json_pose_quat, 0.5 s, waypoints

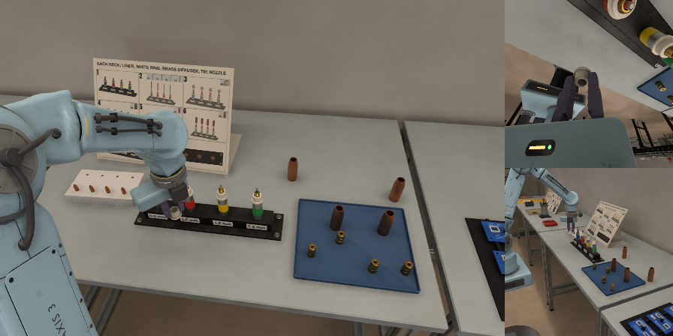R 504 29 150, 0 0 -100, 62 -78 -1, 20. Base. Camera 48 -173 717, 71 6 -70, 6 -100 -3
{"arm": {"position": [0.504, 0.029, 0.150], "rotation": [0.003, -0.944, -0.331, 0.001], "gripper": 0.020}, "base": [0.000, 0.000, 0.000]}

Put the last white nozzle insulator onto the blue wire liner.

{"arm": {"position": [0.573, 0.088, 0.185], "rotation": [0.001, -0.994, -0.106, 0.000], "gripper": 0.000}}
